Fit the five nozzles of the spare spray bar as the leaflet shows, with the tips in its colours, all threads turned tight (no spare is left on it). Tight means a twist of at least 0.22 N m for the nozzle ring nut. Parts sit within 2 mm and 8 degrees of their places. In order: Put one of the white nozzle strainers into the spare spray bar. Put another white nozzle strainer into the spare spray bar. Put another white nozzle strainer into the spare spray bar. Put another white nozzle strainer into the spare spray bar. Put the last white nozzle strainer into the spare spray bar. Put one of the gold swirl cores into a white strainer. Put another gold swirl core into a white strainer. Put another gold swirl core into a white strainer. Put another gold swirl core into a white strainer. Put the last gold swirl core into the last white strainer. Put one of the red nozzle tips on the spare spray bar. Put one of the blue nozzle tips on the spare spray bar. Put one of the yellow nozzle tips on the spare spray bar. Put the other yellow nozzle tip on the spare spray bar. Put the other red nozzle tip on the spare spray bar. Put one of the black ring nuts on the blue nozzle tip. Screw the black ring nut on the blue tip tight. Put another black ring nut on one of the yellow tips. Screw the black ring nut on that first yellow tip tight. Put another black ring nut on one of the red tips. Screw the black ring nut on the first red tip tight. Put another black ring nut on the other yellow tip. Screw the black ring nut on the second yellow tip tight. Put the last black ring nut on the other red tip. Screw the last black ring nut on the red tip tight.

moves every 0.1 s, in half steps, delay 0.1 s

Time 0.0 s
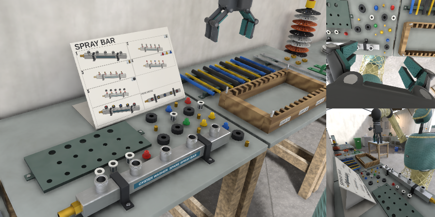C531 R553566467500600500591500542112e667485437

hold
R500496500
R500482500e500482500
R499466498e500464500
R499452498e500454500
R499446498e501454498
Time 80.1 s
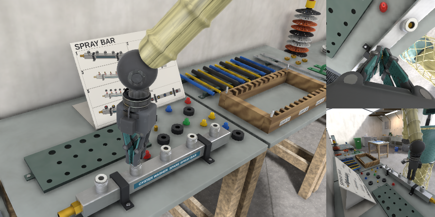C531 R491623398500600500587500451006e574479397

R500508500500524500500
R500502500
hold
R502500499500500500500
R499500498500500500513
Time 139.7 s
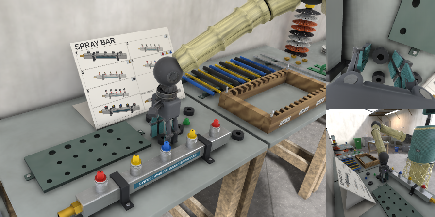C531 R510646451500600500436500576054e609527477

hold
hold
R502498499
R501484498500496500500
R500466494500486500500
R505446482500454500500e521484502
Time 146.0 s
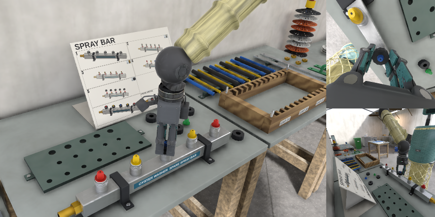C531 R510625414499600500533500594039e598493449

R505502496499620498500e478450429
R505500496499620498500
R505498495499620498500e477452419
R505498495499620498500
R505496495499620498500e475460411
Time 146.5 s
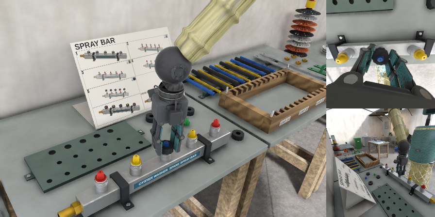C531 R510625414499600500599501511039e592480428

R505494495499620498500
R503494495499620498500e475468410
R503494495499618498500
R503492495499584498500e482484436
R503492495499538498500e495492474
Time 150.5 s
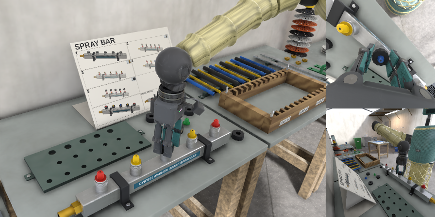C531 R511625414500600500459500409040e606527475

hold
R502500499500532500500
R502500499500574500500e500480492
R502500499500598500500e499476488
R502500499500606500500e496472485
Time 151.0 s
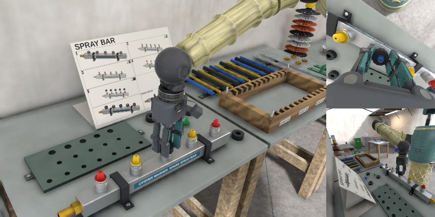C531 R510625414500600500418500443040e605523473

R502500499500606500500
R502500501502606499500e495466481
R502500501502606499500
R502500501500608500500e495462476
R502500501500608500500e495462474
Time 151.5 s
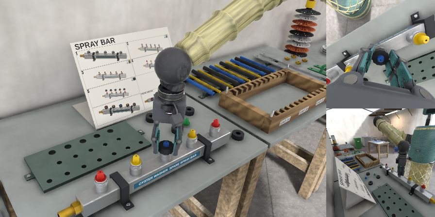C531 R510625414500600500404500527040e604514468

R504498501501610498500
R504498501501612498500e490454465
R504498501501612498500
R504498501501612498500e487454460
R504498501501610498500
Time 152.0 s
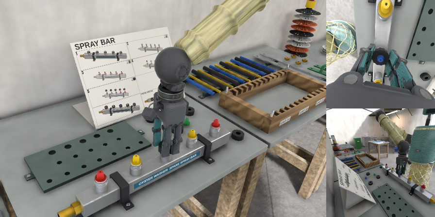C531 R510625414499600499473500596040e601503459

R504498501501612498500e486450450
R504498501501616498500
R504498501501618498500e480446437
R504498499501620498500
R504498499501622498500e476448424
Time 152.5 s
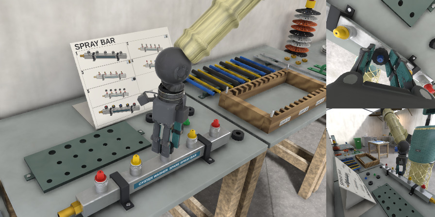C531 R510626414499600500572501570040e596489443

R504498499501622498500
R504498499499622498500
R504498499501622498500e471458411
R504498499501622498500
R502498499499610498500
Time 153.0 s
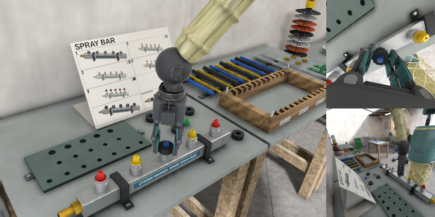C531 R510626414499600500594501465040e589477420

R502498499501566498500
hold
R502498501499504498500
hold
R502498501499502498514
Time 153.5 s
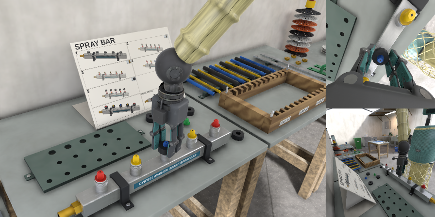C531 R510626414499600501580501440039e587475413

hold
hold
hold
R499500498500488500500e505506519
R499500498500448500500
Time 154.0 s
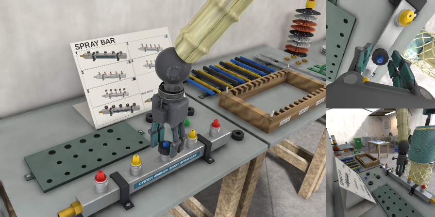C531 R511625414500600500581500442054e587475414

R500500500498408501500
R501500502498390501500e529534587
R500500500500386500500
R499500498500386500500e526542584
R499500498500386500500
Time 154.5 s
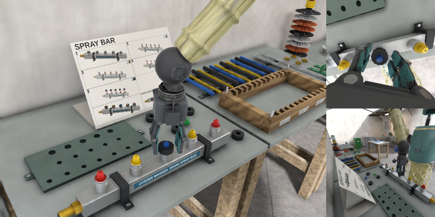C531 R511625414500600500593500536054e594484435

R500500500500388500500e524550578
R500500500498388501500
R500500500498388501500e521554567
R499500498500386500500
R501500498500386500500e515552552
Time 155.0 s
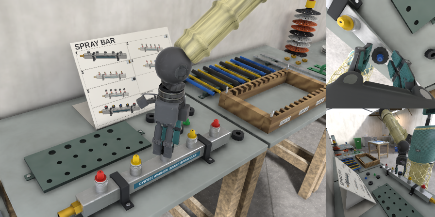C531 R511625414500600500514500599054e600498454

R501500498500388500500
R500502500500390500500e512550544
R499500498500390500500
R499500498498392501500e510546537
R499500498498394501500e512544534
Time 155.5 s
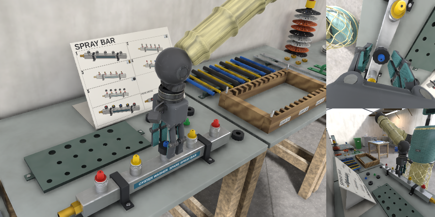C531 R511625414500600500422500562054e603510465

R500502500500392500500e508542529
R500500500500392500500
R499500498500394500500e506536523
R499500498500394500500
R502502499500396500500e505534519
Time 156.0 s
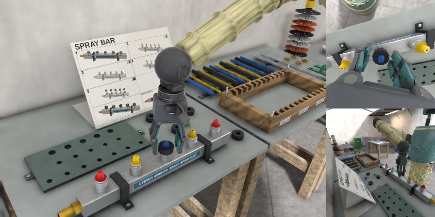C531 R511625414500600500406500467054e605521472

R500500500498396501500
R499500498498418501474e506526515
R500498500500458500500
hold
hold
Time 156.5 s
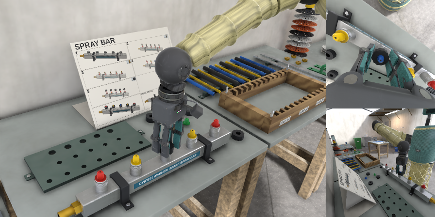C531 R510625414500600500440500420040e605526475

R502500499
hold
R502500499500520500500
R502500499500560500500e500482492
R502500499500592500500e496476487
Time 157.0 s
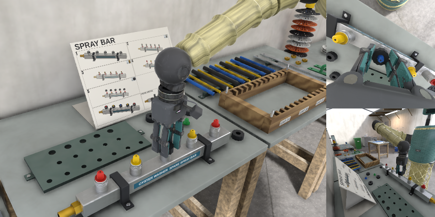C531 R510625414500600500425500434040e605524474

R502500499502604499500e496472485
R502500501502606499500
R502500501500606500500e497464480
R502500501502606499500e494464479
R502500501502608499500
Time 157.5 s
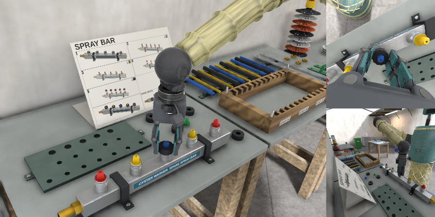C531 R510625414500600500403500524040e604516469

R504500501501610498500e492458471
R504500501501612498500
R504500501499610498500e490456465
R504500501501610498500e490456463
R504500501501612498500
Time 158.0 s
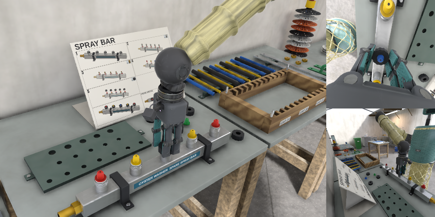C531 R510626414499600499469500595040e602504460

R504500501501616498500e484448450
R504500501501618498500
R504500501501616498500e481448441
R504500499501618498500
R504500499501620498500e478448427
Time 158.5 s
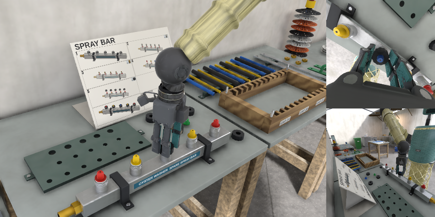C531 R510626414499600500569501572039e597490445

R504500499501622498500
R504500499501622498500e472452414
R504500499501622498500
R502500499501622498500
R502500499501620496500e468466407
